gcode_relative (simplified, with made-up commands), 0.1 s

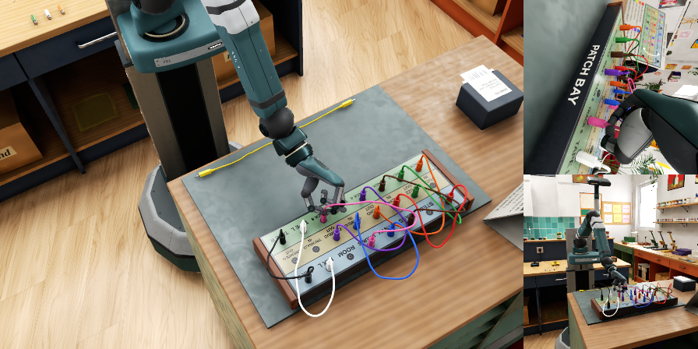R 688 160 93, 65 -36 -67, 49 87 0, 0, tips 17 38 105, 19 52 108, 6 45 63. Base. Camera 1245 -135 1147, -56 16 -81, 38 92 -7

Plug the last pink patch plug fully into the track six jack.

G91 G1 X0.6 Y-0.9 Z-1.8
